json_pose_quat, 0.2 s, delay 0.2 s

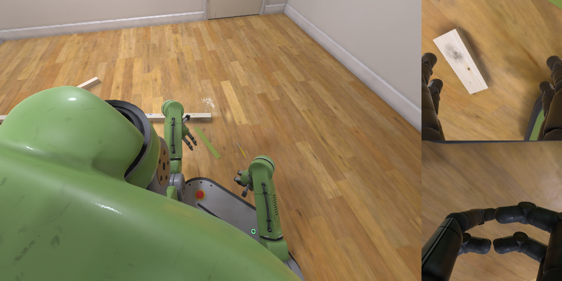R 316 -33 178, 0 0 -100, 0 100 0, 0, tips 1 0 146, 18 11 114, -18 10 111, -18 -10 111. L 340 384 207, 0 0 -100, 0 -100 0, 126, tips 18 74 147, 18 -74 147, -18 -74 147, -18 74 147. Camera 87 36 908, 42 26 -87, 53 -85 0
{"right": {"position": [0.316, -0.033, 0.178], "rotation": [0.000, 0.001, -1.000, 0.001], "gripper": 0.000, "thumb": [0.001, 0.000, 0.146], "index": [0.018, 0.011, 0.114], "middle": [-0.018, 0.010, 0.111], "ring": [-0.018, -0.010, 0.111]}, "left": {"position": [0.340, 0.384, 0.207], "rotation": [0.000, 1.000, 0.000, -0.001], "gripper": 0.126, "thumb": [0.018, 0.074, 0.147], "index": [0.018, -0.074, 0.147], "middle": [-0.018, -0.074, 0.147], "ring": [-0.018, 0.074, 0.147]}}

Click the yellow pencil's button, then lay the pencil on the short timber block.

{"right": {"position": [0.321, -0.034, 0.179], "rotation": [-0.002, -0.002, -1.000, -0.008], "thumb": [0.000, -0.003, 0.147], "index": [0.018, 0.012, 0.109], "middle": [-0.018, 0.011, 0.109], "ring": [-0.018, -0.011, 0.109]}, "left": {"position": [0.348, 0.373, 0.207], "rotation": [0.001, 0.999, -0.033, -0.001], "gripper": 0.119, "thumb": [0.018, 0.065, 0.147], "index": [0.018, -0.065, 0.147], "middle": [-0.018, -0.065, 0.147], "ring": [-0.018, 0.065, 0.147]}}
